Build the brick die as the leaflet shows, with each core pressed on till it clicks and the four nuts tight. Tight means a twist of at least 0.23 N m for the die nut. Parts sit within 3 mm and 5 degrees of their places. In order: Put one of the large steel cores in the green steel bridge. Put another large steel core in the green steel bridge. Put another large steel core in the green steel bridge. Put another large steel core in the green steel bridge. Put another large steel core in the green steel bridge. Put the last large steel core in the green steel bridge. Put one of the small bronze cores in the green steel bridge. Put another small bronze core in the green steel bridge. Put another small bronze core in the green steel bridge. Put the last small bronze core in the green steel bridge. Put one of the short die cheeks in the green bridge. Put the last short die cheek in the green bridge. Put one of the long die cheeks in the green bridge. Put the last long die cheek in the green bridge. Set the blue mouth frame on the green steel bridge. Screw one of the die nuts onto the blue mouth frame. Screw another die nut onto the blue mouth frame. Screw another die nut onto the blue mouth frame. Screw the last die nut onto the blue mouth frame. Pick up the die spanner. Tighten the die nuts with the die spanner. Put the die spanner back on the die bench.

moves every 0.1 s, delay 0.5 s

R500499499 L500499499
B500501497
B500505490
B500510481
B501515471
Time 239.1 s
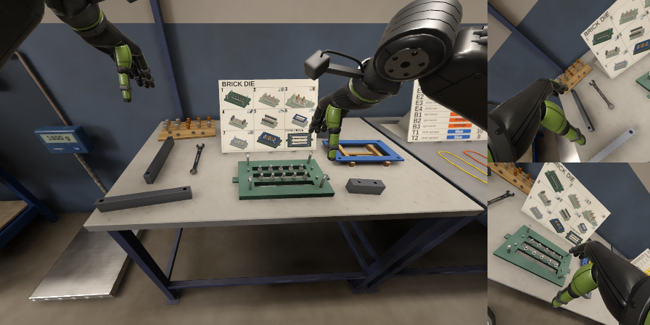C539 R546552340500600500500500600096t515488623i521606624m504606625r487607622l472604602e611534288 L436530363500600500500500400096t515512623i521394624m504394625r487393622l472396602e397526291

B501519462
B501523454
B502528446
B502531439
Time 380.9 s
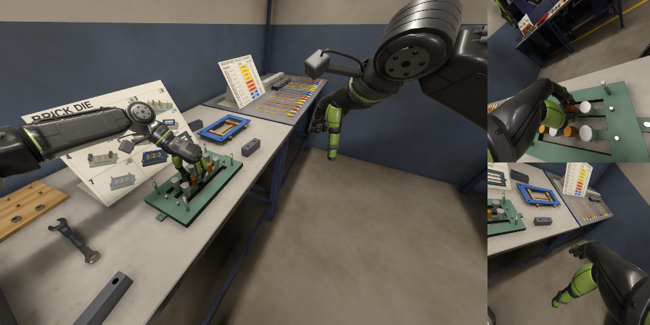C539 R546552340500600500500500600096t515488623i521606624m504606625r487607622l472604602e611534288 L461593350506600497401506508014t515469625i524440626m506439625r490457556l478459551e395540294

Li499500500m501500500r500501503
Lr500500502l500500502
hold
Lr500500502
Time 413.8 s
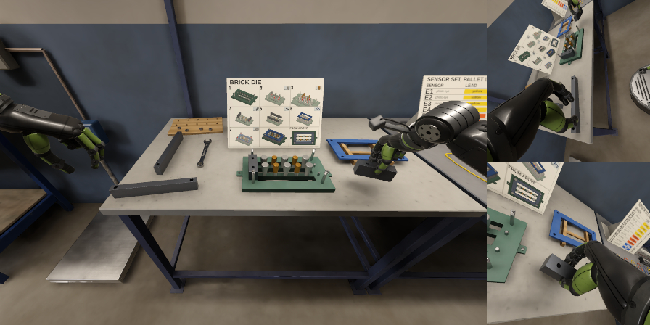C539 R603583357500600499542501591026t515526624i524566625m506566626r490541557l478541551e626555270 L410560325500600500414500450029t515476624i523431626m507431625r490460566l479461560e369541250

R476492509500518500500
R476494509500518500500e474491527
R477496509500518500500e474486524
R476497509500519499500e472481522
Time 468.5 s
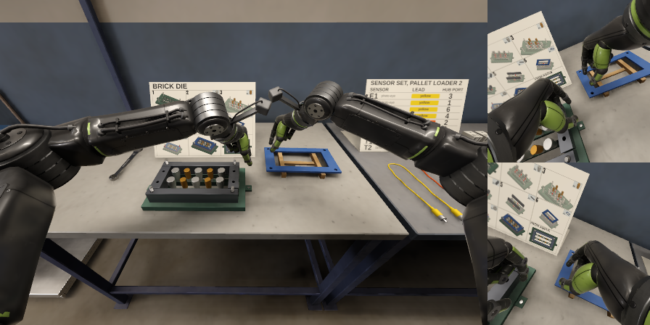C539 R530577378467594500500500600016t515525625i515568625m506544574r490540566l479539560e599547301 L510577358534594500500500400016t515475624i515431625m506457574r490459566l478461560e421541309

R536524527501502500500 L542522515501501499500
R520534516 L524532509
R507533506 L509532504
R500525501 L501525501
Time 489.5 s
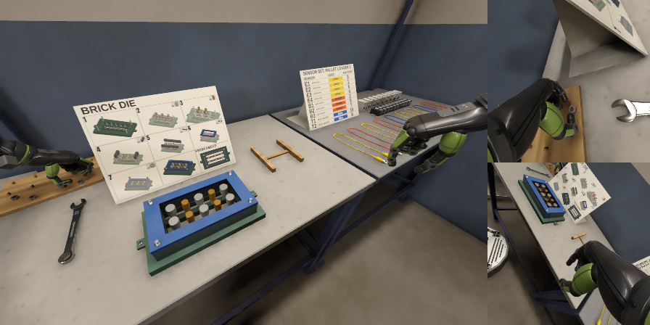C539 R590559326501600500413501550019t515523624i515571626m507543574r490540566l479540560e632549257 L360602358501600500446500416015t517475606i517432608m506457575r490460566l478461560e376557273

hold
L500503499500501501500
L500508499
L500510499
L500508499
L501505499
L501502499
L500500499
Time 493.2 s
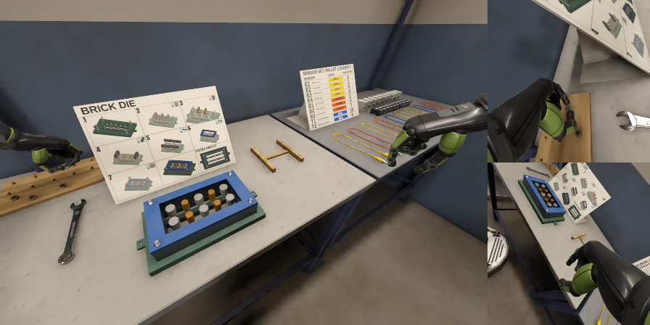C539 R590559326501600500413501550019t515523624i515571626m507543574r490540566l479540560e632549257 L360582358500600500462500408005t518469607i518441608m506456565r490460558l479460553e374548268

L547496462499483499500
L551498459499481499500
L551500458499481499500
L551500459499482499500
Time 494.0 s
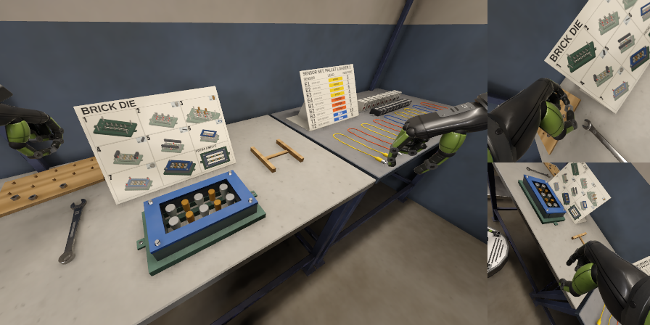C538 R590559326500600500413501550019t515523624i515571626m507543574r490540566l479540560e632549257 L390560333499600501517501401005t518469607i518441608m506455563r490458556l478459551e368549247

L562501500498481499500e533452558
L561500518498482499500e547440554
L559499530498481500500e558435546
L556500535499481500500e567439537
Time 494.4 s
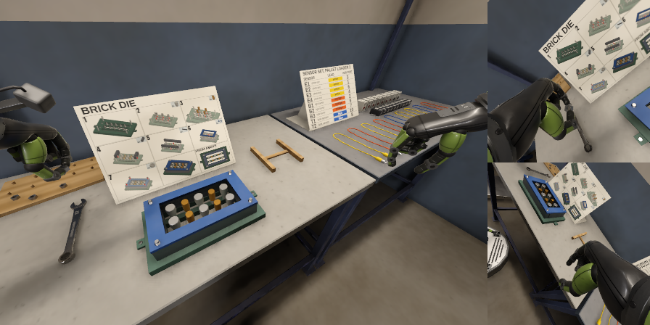C538 R590559326501600500413501550019t515523624i515571626m507543574r490540566l479540560e632549257 L413559315499600501544501410005t518469607i518441608m506455563r490458556l478459551e369543254

L554500536500481499500e573447528
L553499537500481499500e580455521
L553498538500481499500e581473522
L553500538501481499500e577495527
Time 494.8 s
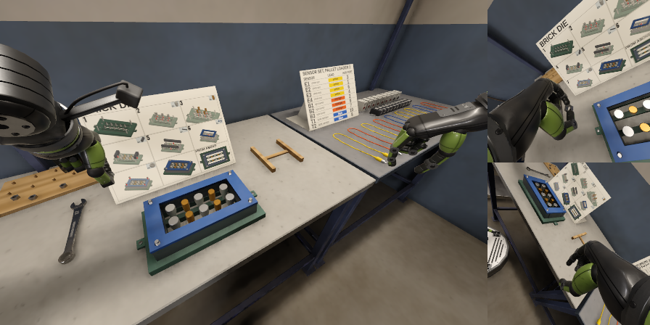C539 R590559326501600500413501550019t515523624i515571626m507543574r490540566l479540560e632549257 L439559318500600500568500426005t518469607i518441608m506455563r490458556l478459551e388519276

L552506536501481499500e572512530
L548514534500481499500e570524529
L538532527500482499500e553539530
L526548518501482499500t498495496i502511494r500499500e534554533
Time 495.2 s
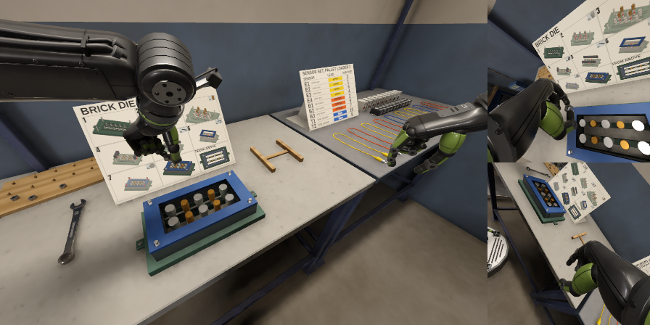C539 R590559326501600500413501550019t515523624i515571626m507543574r490540566l479540560e631549257 L462559334499600499586501449005t518469607i518441608m506455563r490458556l478459551e422500287

L511553508500484499500e514555529
L502548501500487500500e503548521
L499535499501493500500e499534513
L499523498e498522507
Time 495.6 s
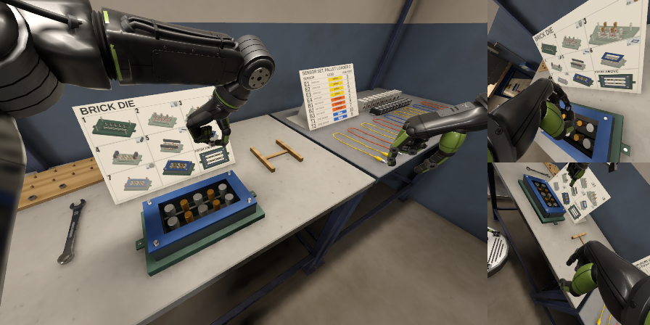C539 R589559326500600500413501550019t515523624i515571626m507543574r490540566l479540560e631549257 L484564350499600499597501477005t518469607i518441608m506455563r490458556l478459551e450510300

L499509498
hold
hold
hold
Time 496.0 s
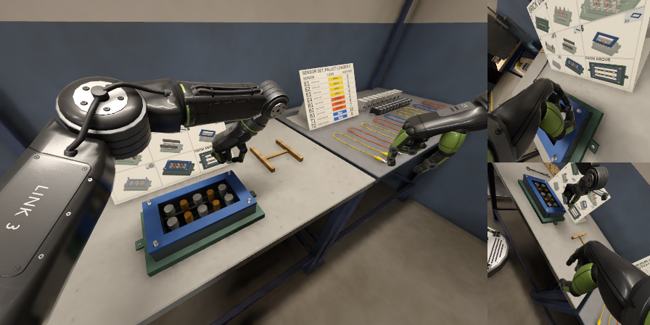C539 R589559326500600500413501550019t515523624i515571626m507543574r490540566l479540560e631549257 L489586353499600499600501498005t517468607i518441609m506455563r490457556l478459551e453531310

hold
hold
L498499499
hold
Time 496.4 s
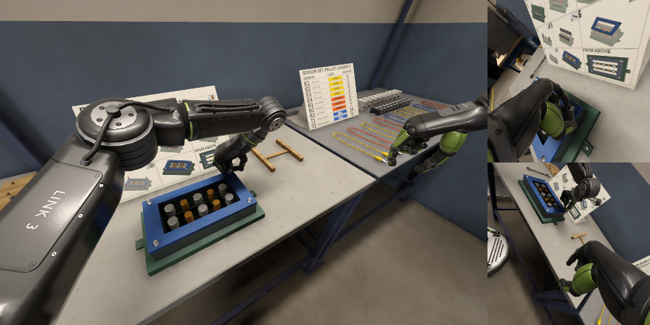C539 R589559326500600500413500550019t515523624i515571626m507543574r490540566l479540560e631549257 L489589353499600499600501499005t517468607i518441609m506455563r490457556l478459551e452533311

L498500499
hold
L499499499
hold
L499499499501500501500
L498501500502500502500
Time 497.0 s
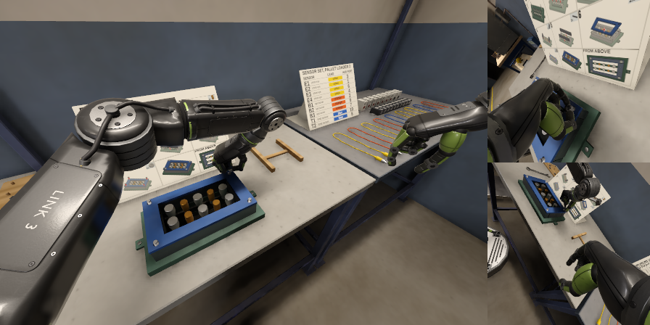C539 R589559326500600500413501550019t515523624i515571626m507543574r490540566l479540560e631549257 L488589353500600499600500499005t517468607i518441609m506455563r490457556l478459551e452533311

L497502500502500502500
L498503499
L498503499500502500500
L499502499500505500500
L499501499500517500500e493487497
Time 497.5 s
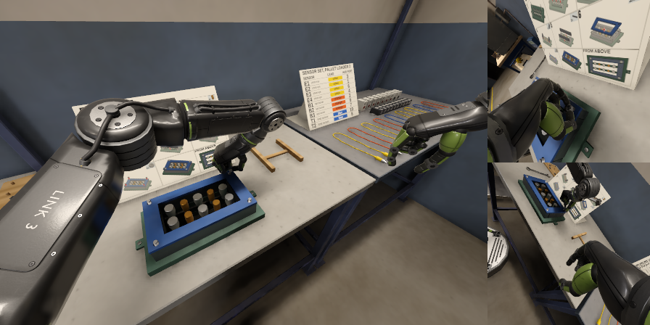C539 R589559326500600500413501550019t515523624i515571626m507543574r490540566l479540560e631549257 L488590353498600500600502499005t517468607i518441609m506455563r490457556l478459551e452533311

L498501500500534500500
L498501500500547500500e469481494
L498501501500552500500
L499501501499555500500
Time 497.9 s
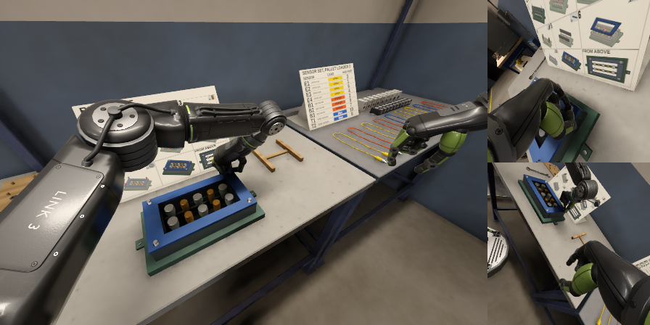C539 R589559326500600500413500550019t515523624i515571626m507543574r490540566l479540560e631549257 L488591354497600501600503496005t517468607i518441609m506455563r490457556l478459551e452533311

L499501501499555500500
L500501501500555499500
L500501500500555499500
L500501500500542500500e464509490
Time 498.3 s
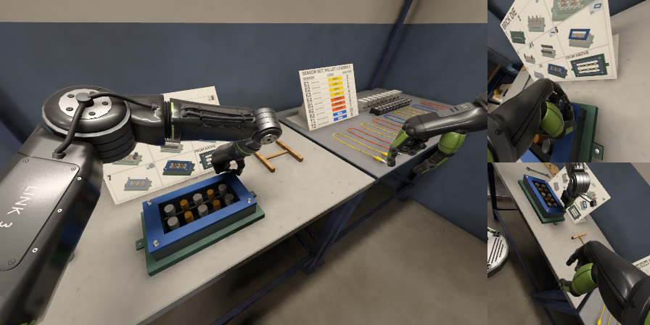C539 R589559326500600500413500550019t515523624i515571626m507543574r490540566l479540560e631549257 L488591354498600503583503445005t517468607i518441609m506455563r490457556l478459551e439525308

L499500500501519500500
hold
hold
L500500500499500500500t499496498
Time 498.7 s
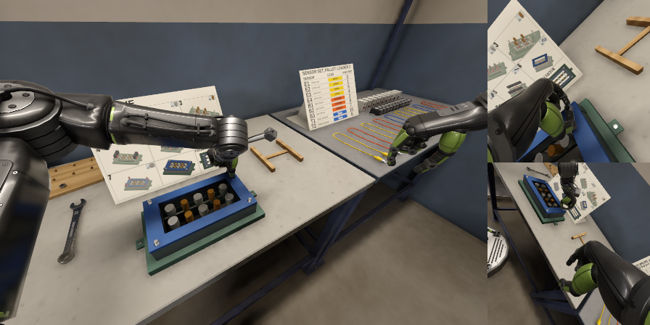C538 R589559326500600500413500550019t515523624i515571626m507543574r490540566l479540560e631549257 L488591354501600502516502401005t517468607i518441609m506455563r490457556l478459551e417528304

L505500499498500501500t499498498i501505497
L510500498497499502500t500501500i500499500
L512500501498496501500t501503500i500498500
L509499506499493500500t502505501i500496500
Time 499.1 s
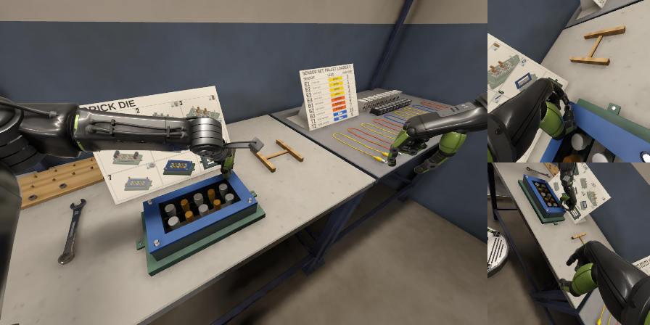C539 R590559326500600500413500550019t515523624i515571626m507543574r490540566l479540560e631549257 L488591354502600502488503401005t517468607i518441609m506455563r490457556l478459551e413528303

L495499506500492500500t501503500i499493500m500501503r500501502l500501501
L482499504500492500500i499495499m500500506r500503503l501503503
L475499502500492500500t500499499m500500506r500502506l501502505
L475499499501491501500m500500506r500500504
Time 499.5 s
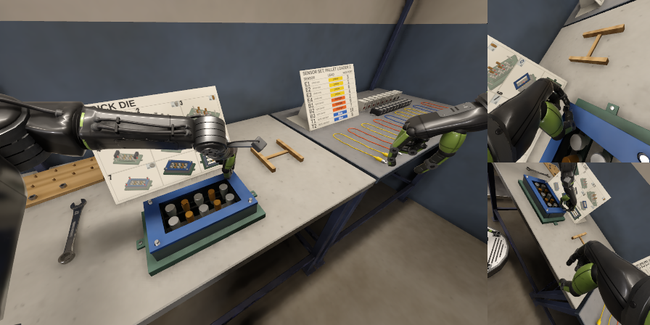C539 R590559326501600500413501550019t515523624i515571626m507543574r490540566l479540560e632549257 L491592354500600499489499401006t516469607i518441608m506455563r490457556l478459551e418528304

L483499491501491500500r500499503l500500503e494494495
L496499482500492500500t497497498r500500502
L510499485500492500500t500499500m500500502r500500502l500500502
L520499493500492500500r500500502
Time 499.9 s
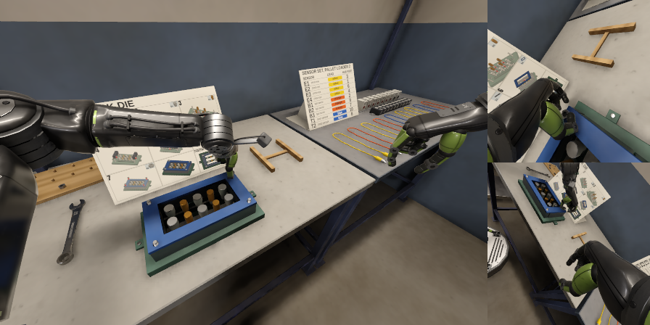C539 R589559326500600500413500550019t515523624i515571626m507543574r490540566l479540560e631549257 L489592356500600499501499400014t521474608i517434608m506456567r490460559l478461553e416528304

L523499499499492500500i500501500m500500502r500500502l501500502
L522499502499492500500
L511500510500492500500i501506499
L496499518501492500500
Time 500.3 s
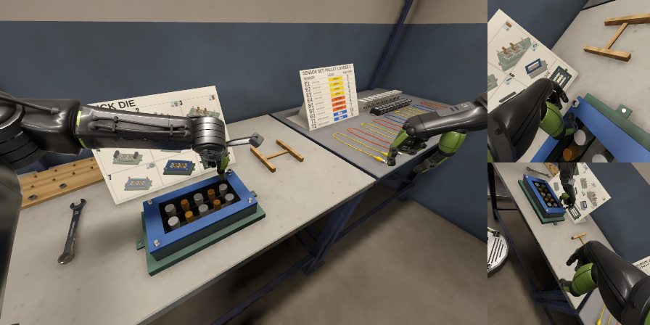C539 R590559326501600500413501550019t515523624i515571626m507543574r490540566l479540560e632549257 L484592351500600500514500401011t516471606i517434608m506456572r490459563l478461557e418526303

L484499512500492500500i500501500e499498499
L478499501500492500500i500499500r500500501
L477499494501492500500
L477499492500492500500
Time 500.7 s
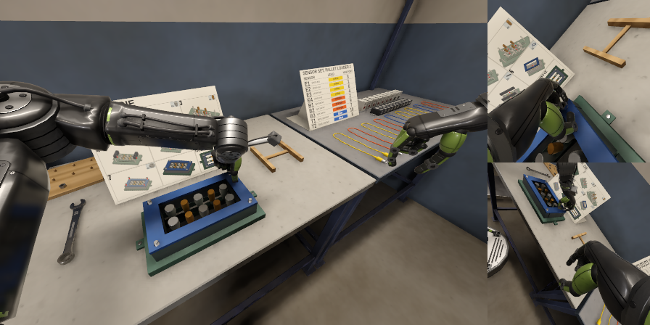C539 R590559326500600500413501550019t515523624i515571626m507543574r490540566l479540560e631549257 L493592352500600499526499404011t517471607i517434608m506457574r490459565l479461559e428526307

L487500487500492500500t496497498
L503500482500492500500t498498498
L516499489500492500500
L521498500500492500500
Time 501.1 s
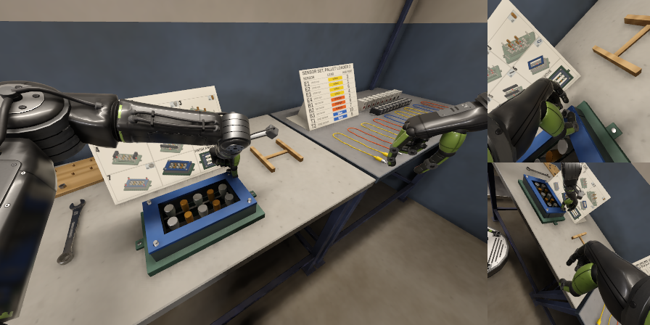C539 R589559326500600500413500550019t515523624i515571626m507543574r490540566l479540560e631549257 L487592356500600499538499407013t520474608i518435608m506456574r490459566l479461559e425525306

L521499506500492500500t501501501
L519500509500492500500
L506500513500492500500i501506498
L489499516500492500500i500503499e504501501
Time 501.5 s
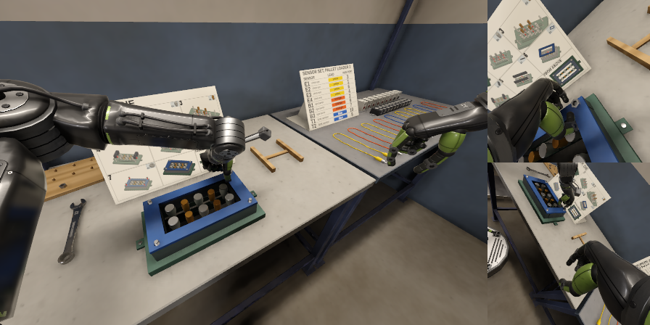C539 R590559326501600500413501550019t515523624i515571626m507543574r490540566l479540560e632549257 L486592350500600499549500413011t517471606i518434608m506456574r490459566l479461559e428525306

L480499507500492500500i500501500
L479499494500492500500
L481499486500492500500
L482499485500492500500t497498499
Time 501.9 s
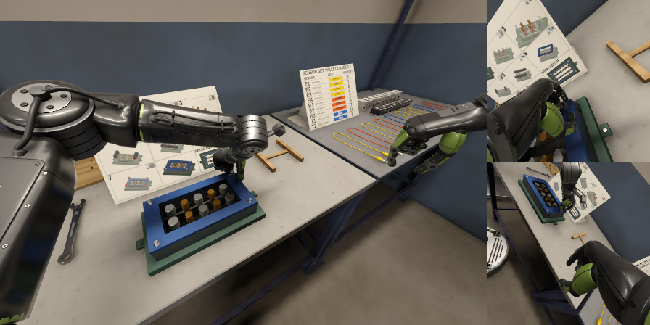C539 R590559326500600500413501550019t515523624i515571626m507543574r490540566l479540560e631549257 L493592354500600499560500420012t518472607i517433608m506456574r490459566l479461559e438527309

L494499484501492500500t496496498
L510499484500492500500t498497498
L518499495500492500500
L518499508500492500500t501500500
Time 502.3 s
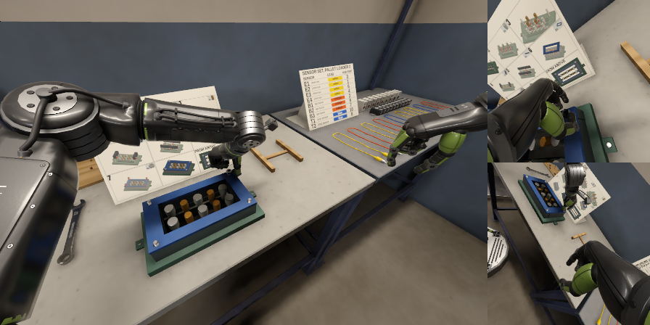C539 R589559326500600500413500550019t515523624i515571626m507543574r490540566l479540560e631549257 L487592355500600499569499428014t521474608i518435608m506456574r490459566l479461559e434526308

L516499514500492500500
L514500515500493499500
L501500515500493500500i501505498
L485499511500492500500e500501500
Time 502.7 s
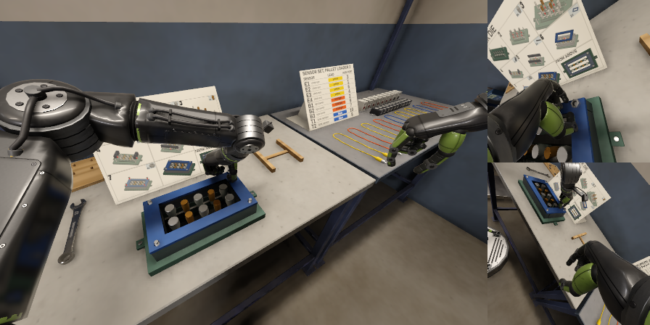C539 R590559326501600500413501550019t515523624i515571626m507543574r490540566l479540560e631549257 L487592349500600499577500437010t517471606i518435608m506456574r490459566l479461559e438526309

L479499499500492500500i500500499
L482498487501492500500i500499500
L486498481501492500500
L488499480500492500500t497498499
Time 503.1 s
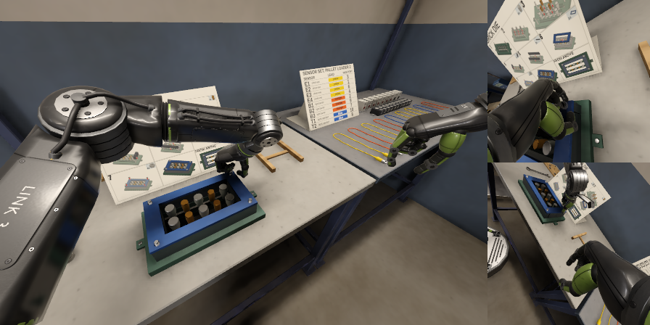C539 R590560326500600500413501550019t515523624i515571626m507543574r490540566l479540560e631549257 L493593355500600499585499447011t518471606i517434608m506456574r490459566l479461559e446529310

L499500483500491500500
L514499490500492500500t498498499
L519499502499492500500t499500500
L515499514500492500500t500501500
